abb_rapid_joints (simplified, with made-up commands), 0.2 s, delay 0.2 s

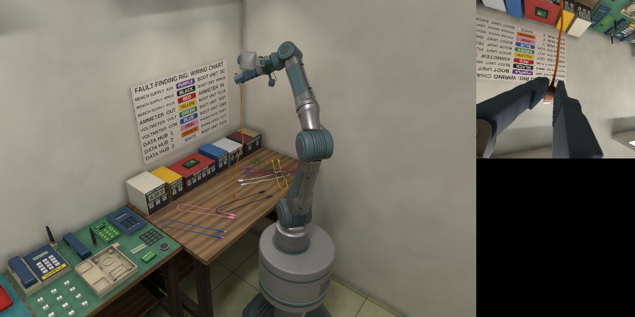R joints 38 -23 79 46 82 -28, 371 -43 657, 84 25 -49, -15 96 23, 13. Torso joints 23. Base. Camera -515 1014 1087, 56 -66 -51, -77 -64 -1
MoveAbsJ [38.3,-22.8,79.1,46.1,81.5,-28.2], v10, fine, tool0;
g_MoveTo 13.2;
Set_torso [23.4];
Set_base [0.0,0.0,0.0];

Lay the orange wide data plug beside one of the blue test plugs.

MoveAbsJ [37.5,-24.0,80.7,47.9,80.9,-25.8], v80, fine, tool0;
g_MoveTo 7.1;
Set_base [0.0,-0.1,0.0];
